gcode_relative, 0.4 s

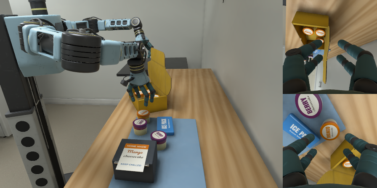R 425 -208 128, 10 7 -99, -53 85 0, 59, tips 19 -38 131, 19 38 131, -19 38 131, -19 -38 131. L 560 210 232, 10 -55 -83, 98 18 0, 30, tips 19 23 131, 19 -23 132, -19 -23 131, -19 23 131. Base. Camera 258 -965 474, 20 90 -38, 97 -24 -6

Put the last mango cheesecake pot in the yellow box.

T1 G91 G1 X0.2 Y0.0 Z-52.2 A0.0 B0.0 C0.0 S59.8
T2 G91 G1 X0.4 Y0.1 Z-0.2
